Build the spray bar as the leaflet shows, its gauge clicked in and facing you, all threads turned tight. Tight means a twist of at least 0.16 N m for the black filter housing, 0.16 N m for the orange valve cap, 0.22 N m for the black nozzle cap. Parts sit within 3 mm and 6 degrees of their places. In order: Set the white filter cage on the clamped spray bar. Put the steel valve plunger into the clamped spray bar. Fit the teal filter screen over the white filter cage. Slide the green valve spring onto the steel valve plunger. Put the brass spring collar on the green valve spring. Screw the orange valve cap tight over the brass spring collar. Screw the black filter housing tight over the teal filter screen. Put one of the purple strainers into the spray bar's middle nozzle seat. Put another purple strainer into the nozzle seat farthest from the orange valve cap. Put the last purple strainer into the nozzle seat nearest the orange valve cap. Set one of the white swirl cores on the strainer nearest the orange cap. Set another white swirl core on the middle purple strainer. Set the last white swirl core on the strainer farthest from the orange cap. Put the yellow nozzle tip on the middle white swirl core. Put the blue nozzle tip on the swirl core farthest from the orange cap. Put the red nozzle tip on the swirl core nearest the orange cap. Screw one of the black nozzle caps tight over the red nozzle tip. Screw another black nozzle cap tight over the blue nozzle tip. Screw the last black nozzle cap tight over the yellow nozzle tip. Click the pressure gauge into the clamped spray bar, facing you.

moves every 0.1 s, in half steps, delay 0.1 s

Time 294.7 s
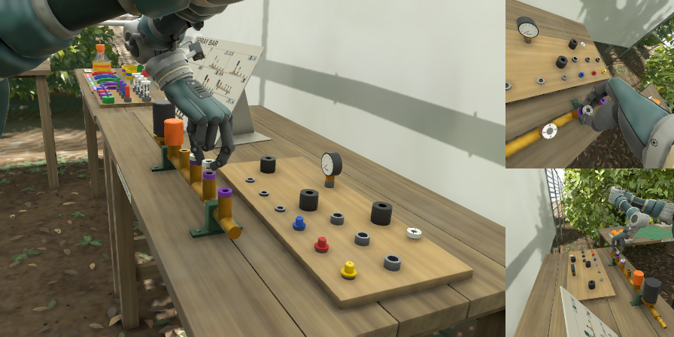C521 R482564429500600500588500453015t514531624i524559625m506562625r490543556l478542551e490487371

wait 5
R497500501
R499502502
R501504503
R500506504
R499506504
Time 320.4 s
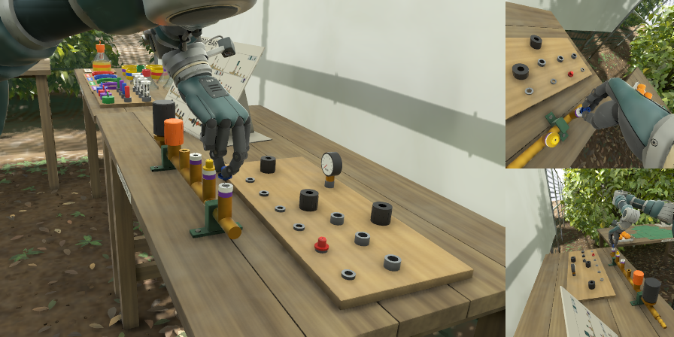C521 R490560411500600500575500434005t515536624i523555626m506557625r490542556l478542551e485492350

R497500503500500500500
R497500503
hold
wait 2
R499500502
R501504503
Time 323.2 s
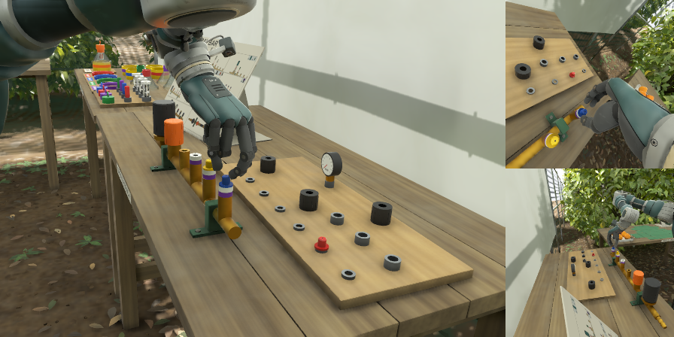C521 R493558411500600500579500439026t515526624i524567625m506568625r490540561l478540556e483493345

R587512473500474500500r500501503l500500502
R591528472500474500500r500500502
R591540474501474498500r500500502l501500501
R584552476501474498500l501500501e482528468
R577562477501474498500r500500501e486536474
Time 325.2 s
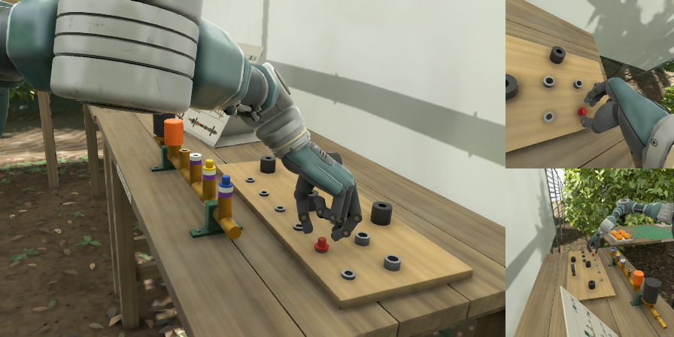C521 R528579401500600500598500479026t515526624i524567626m506567625r490540566l479539559e476508330

R496516500i500494500m500495500
R498514499t500505500i500494500m500495500
R497510501t500505500i500494500m500495500
R497504501t500505500i500494500m500495500
R497502501t500505500i500494500m500495500
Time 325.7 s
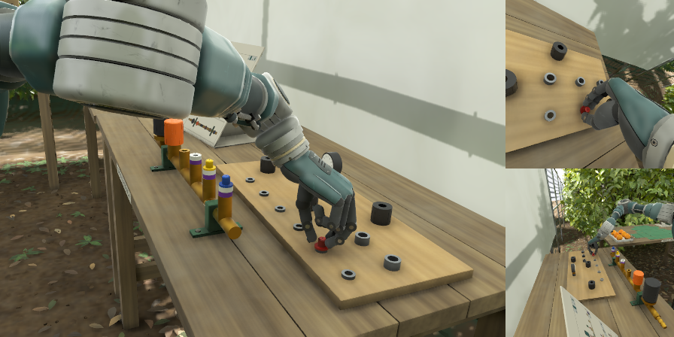C521 R528582401500600500598500479009t515535625i524558626m506559626r490540566l479539559e476508331

Rt500505500i500494500m500495500
Rt500502499i500498499m500499499
Rt501507497i499497498m500498498r500500499l500500499
Rt501510496i499496497m500496497r500500497l501500497
R497496501t501509497i499496498m500496498
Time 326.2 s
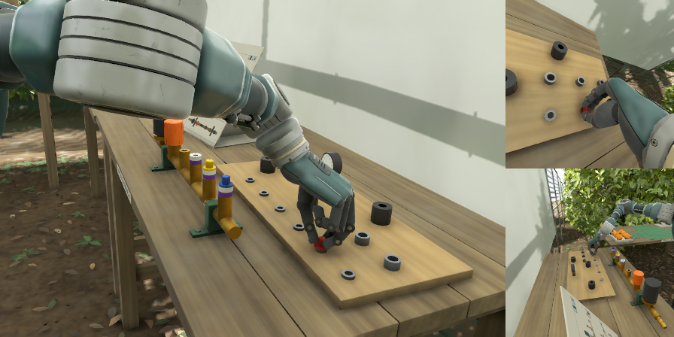C521 R528583401500600500598500479004t515537624i524555625m506557625r490540565l479539558e476509331

R497486501r500500497l501501497
R494470504r500500497
R484452513l500500498
R472438524r500500497l500500498
R453434540500498500500
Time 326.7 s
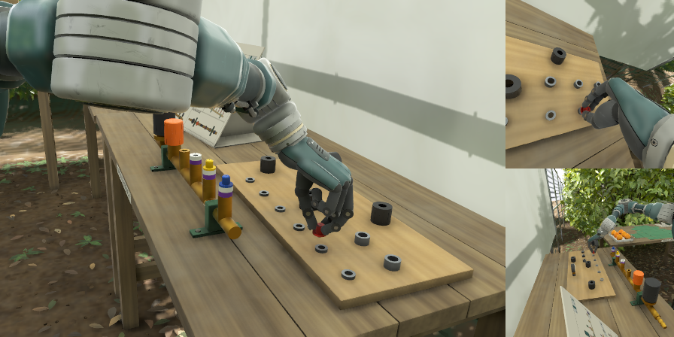C521 R526574403500600500598500479004t515537624i524555625m506557625r491540560l479540554e476507330

R437436555r500501497l500501498
R427444565498498499500e525464541
R423452569
R420460571r499501498l500501499
R418468572
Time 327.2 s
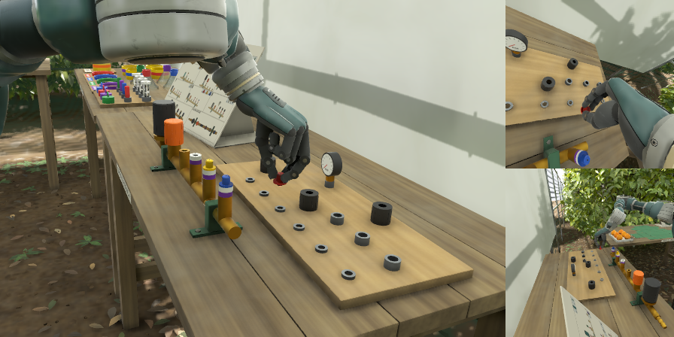C521 R507560419501600500598499480004t515537624i524555625m506557625r490541557l479541552e482498341

R418472572500498500500
R417476574e530458586
R416482576
R416486576
R420494571499498502500
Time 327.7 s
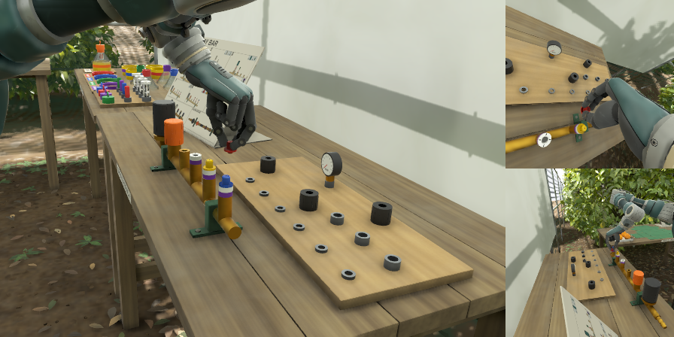C521 R486555437501600500598499481004t515537624i524555625m506557625r490542556l478541551e489488367

R428502563e505470602
R444514547e495466583
R462522533e495480560
R479522516
R492516504
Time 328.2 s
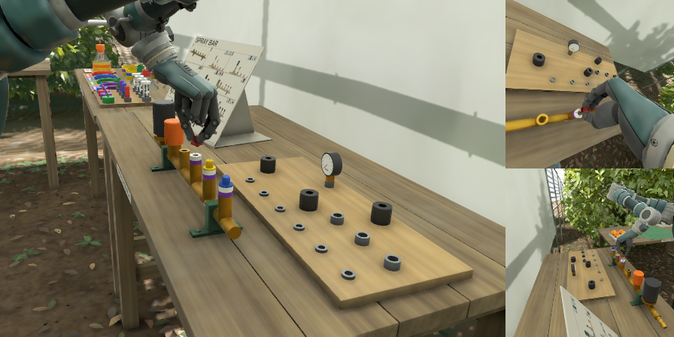C521 R473559448500600500598500482004t515537624i524555625m506557625r490542556l478541551e489483387

R498508499
R497502501501498498500
hold
hold
hold
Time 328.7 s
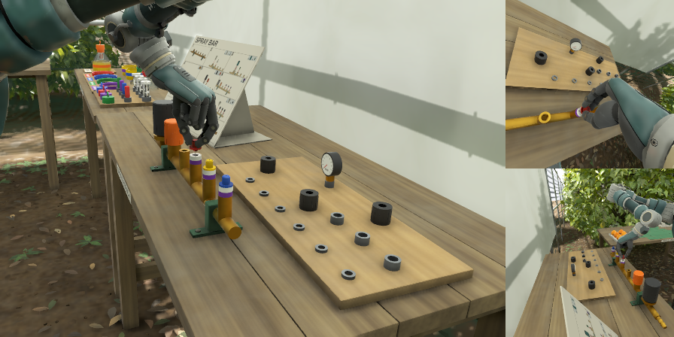C521 R473560448500600500598500483004t515537624i524555625m506557625r490542556l478541551e489484387

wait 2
R497502501
R499504502
R499508502
R497508501
R496510500
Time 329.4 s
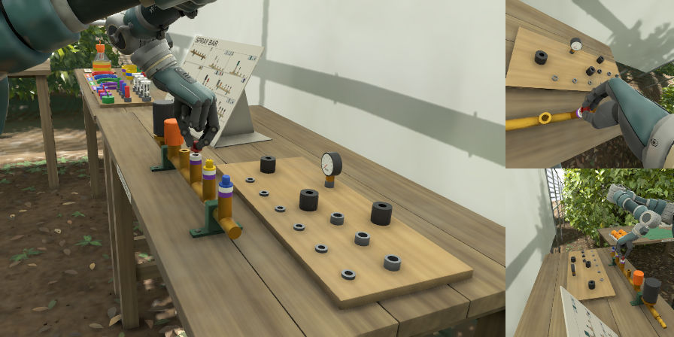C521 R473561448500600500598500482004t515537624i524555625m506557625r490542556l478541551e490485388

R496508500
R498508499
R498508499
R497508501
hold
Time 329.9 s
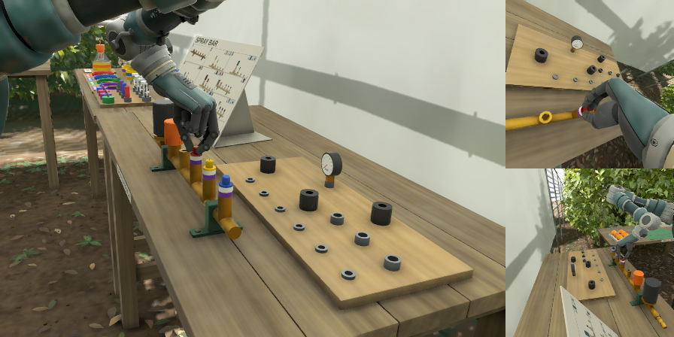C521 R473563448501600500598500483004t515537624i524555625m506557625r490542556l478541551e490486388

R497498501
hold
hold
hold
hold
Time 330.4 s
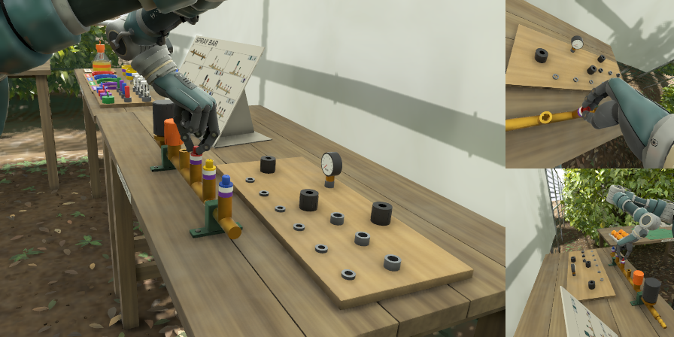C521 R473563448500600500598500483004t515537624i524555625m506557625r490542556l478541551e490486388

hold
Rt501505499i499497500m500497499r500501500
R497498501t500501500i500499500m500499500r500501500
Rt500499500i500501500m500501500r500499500
R497498501t500499500m500502500r500499500
Rt500498500i500502500m500502500
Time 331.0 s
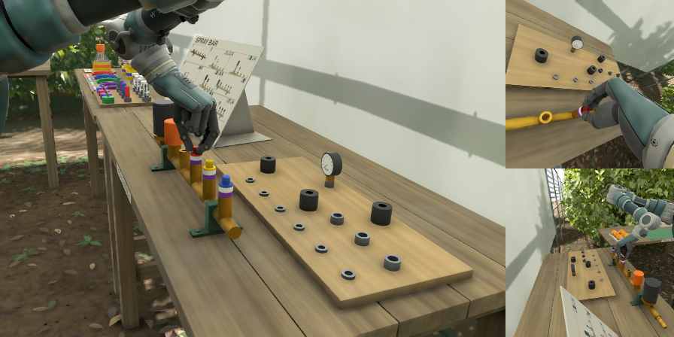C521 R473563448500600500598500483007t515535624i525556626m506559625r490541556l478541551e490486388

R497492501t500498500i500503500m500503500
R499478502500494500500t500493500i500509500m500507500r500500502l500499501
R504464508500486500500t500488500i500514500m500511500l500499504
R524466528500478500500t500484500i500517500m500515500r500499505l500499503
R546476554500470500500t500485500i499515500m500514500l501498503
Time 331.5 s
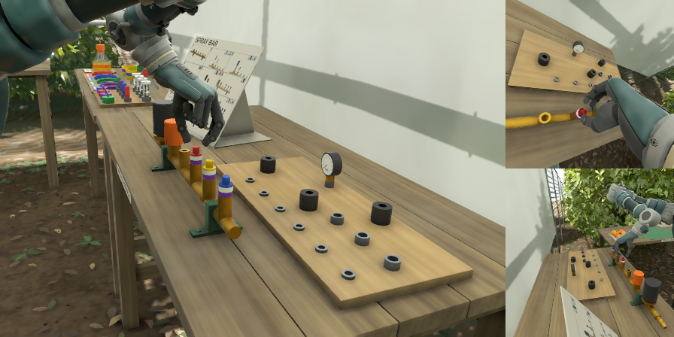C521 R475557450500600500600500491033t515523624i525571626m506571625r490541559l478540554e489483385

R564492569500466500500l501499504
R568504575500466500500r500500502l501499504
R570514575502466501500r500500502l500500503
R570522575502466501500r500500502e507520515
R568528575503466499500r500500502e509526522
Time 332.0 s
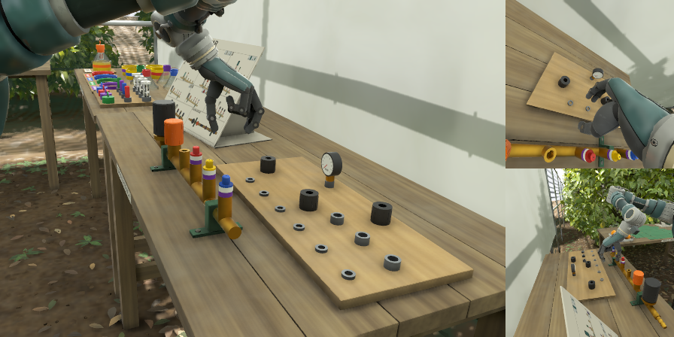C521 R493558469499600500598501521052t515513624i524580625m506580625r490540564l478539559e491487386

R564534573501466498500r500500502
R561546570501466498500
R558554562503466499500
R539556544503466499500
R521552525502468501500
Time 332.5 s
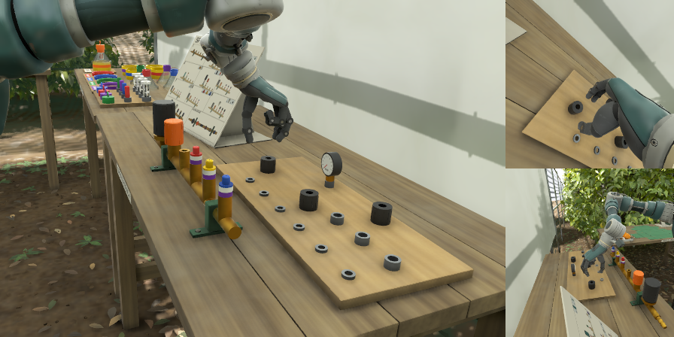C521 R508570486500600500587500549052t515513624i524580625m506580625r490540566l478539559e493497393

R507538511502478501500
R500524504501490498500
R495512502501496498500
hold
hold
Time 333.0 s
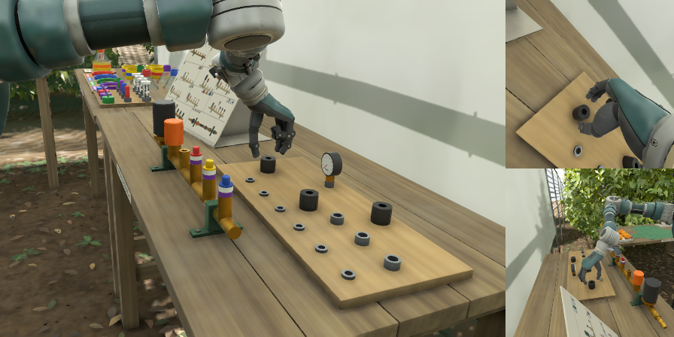C521 R509576487500600500581500559052t515513624i524580625m506580625r490540566l478539559e494501393

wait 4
R497506501t500505500i500495500m500495500
R498512499
R498518499t500505500i500495500m500495500
R498518499t500504500i500495500m500495500
R497518501t500504500i500495500m500495500
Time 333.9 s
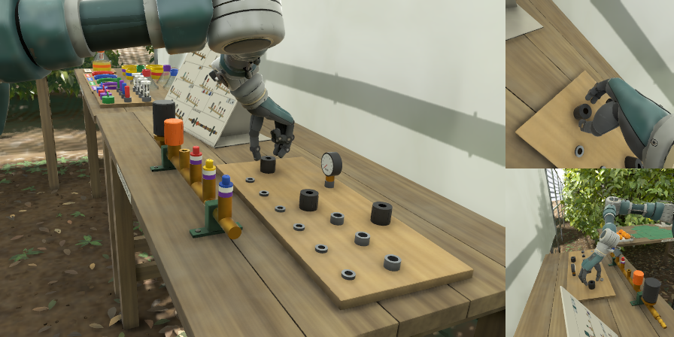C521 R510579487500600500581500558041t515518624i524575625m506575625r490540566l478539559e494503393

R497514501t500504500i500495500m500495500
R497510501t500504500i500495500m500495500
Rt500504500i500495500m500495500
Rt500504500i500494500m500495500
R498500499t500499500i500497500m501500500
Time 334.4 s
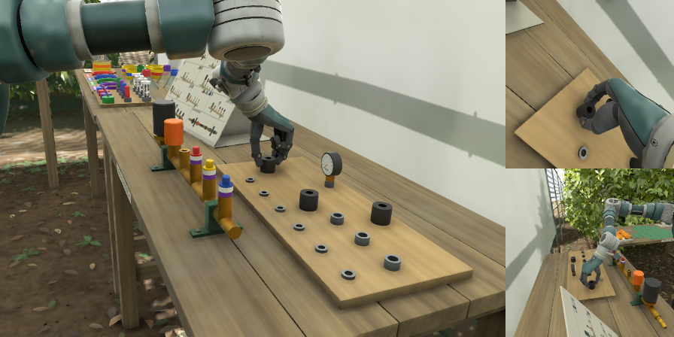C521 R510581487500600500581500558029t515523625i524566626m506567626r490540566l478539559e494504393

Rt500505499i500498499m500498499
Rt501511497i499497498m500496498r500500498l501501498
Rt501515497i499495499m499494498r500500497
R496498500i499494499r500500497l501501497
R496486500500496500500m500494498r500500497
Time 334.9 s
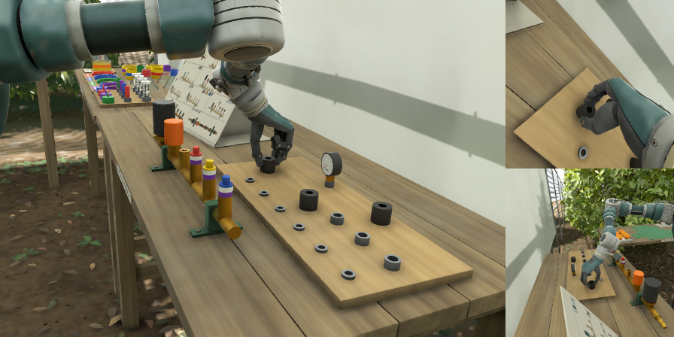C521 R510582487500600500581500558027t515525624i524566626m506567625r490540563l479540557e494504393

R496472500500490500500i499493498r500500497l500500498
R491450495500484500500r500500497l500500498
R482434485500478500500
R469422469500476500500r500501497l500501498e491452443
R455420453500476500500
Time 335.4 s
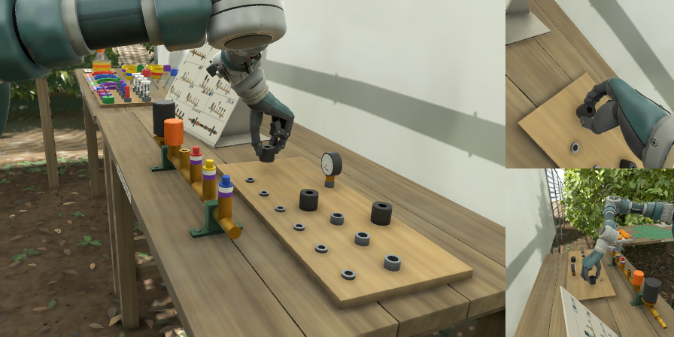C521 R507568484500600501571500570027t515525624i524566625m506567625r490541559l479540554e493496385

R443428440500476500500
R437440434499474502500r500501498l500501498
R430454429499474502500
R430462429499474502500
R435474433499476502500r499501499
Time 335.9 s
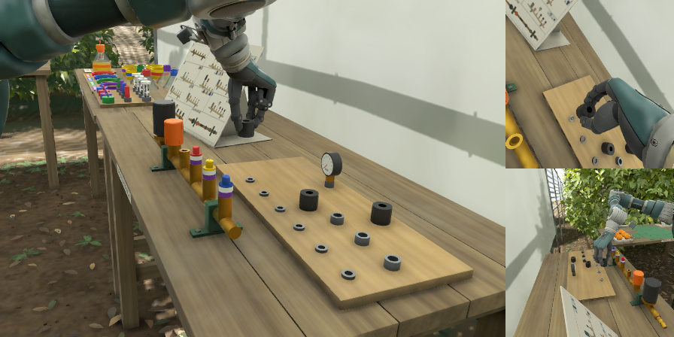C521 R493555468500600501556499583027t515525624i524566625m506567625r490542556l478542551e489490363

R444482443499476502500e476500433
R457492461497480501500
R472496477500484500500
R486500491500490500500
hold
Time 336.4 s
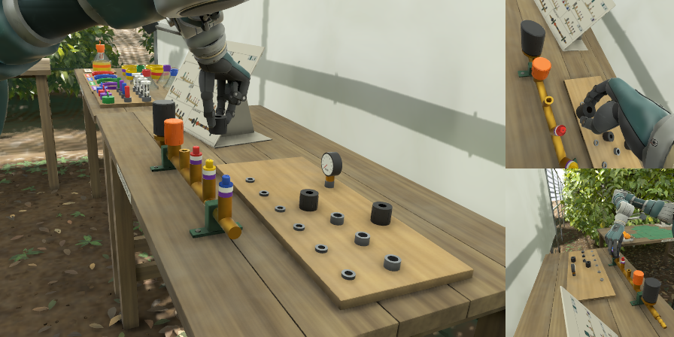C521 R483551456500600501540499592027t515525624i524566625m506567625r490542556l478542551e485491352

hold
hold
B499500500
B491498500
B478494500
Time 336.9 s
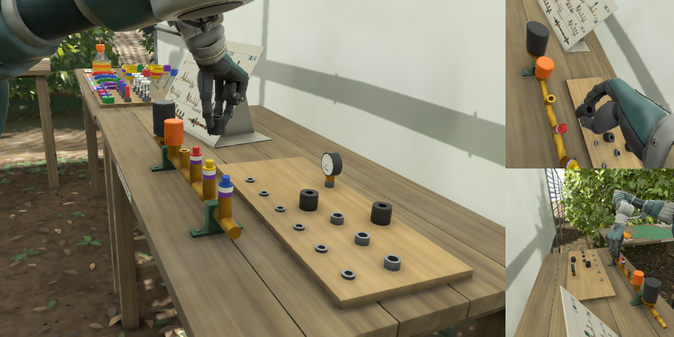C521 R482552456500600500540500592027t515525624i524566625m506567625r490543556l478542551e484491351

B467491500
B468492500
B481495499
hold
R508506512
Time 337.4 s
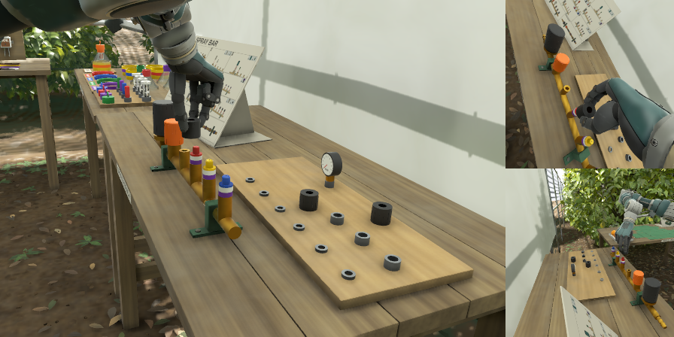C521 R472551446500600501540499592027t515525624i524566625m506567625r490543556l478542551e476491343

hold
hold
hold
hold
hold
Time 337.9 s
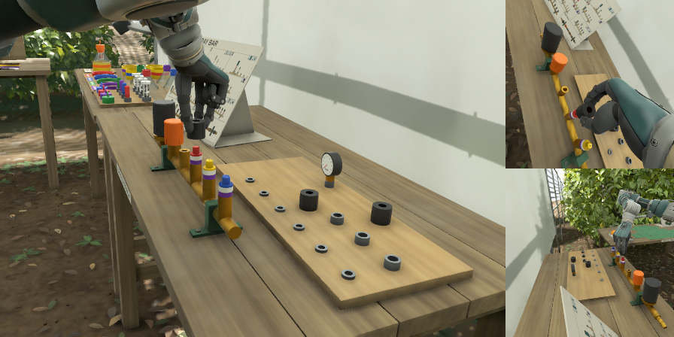C521 R474551447500600501540499592027t515525624i524566625m506567625r490543556l478542551e476491343

hold
hold
hold
R497508503
R496516505
R496516505
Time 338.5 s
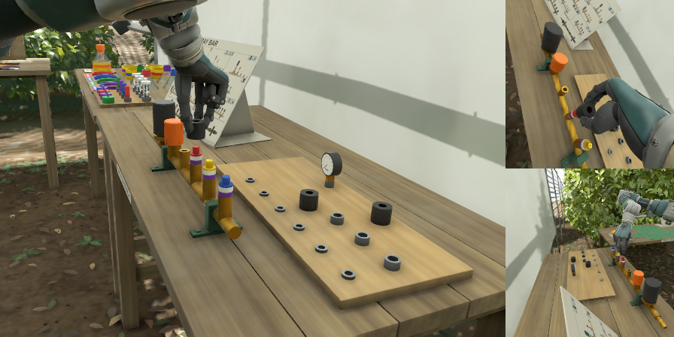C521 R474553448500600501540500592027t515525624i524566625m506567625r490543556l478542551e477492344

R497510503
hold
hold
R498500499
hold
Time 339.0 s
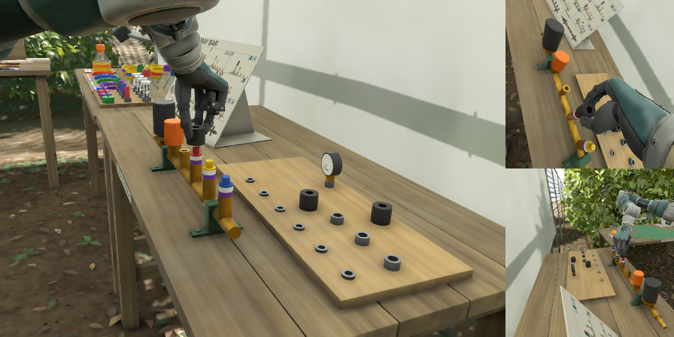C521 R474555448500600501540500592027t515525624i524566625m506567625r490542556l478542551e477492344

R497500501
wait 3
R497500501
R496504500
R496508500
R496510500
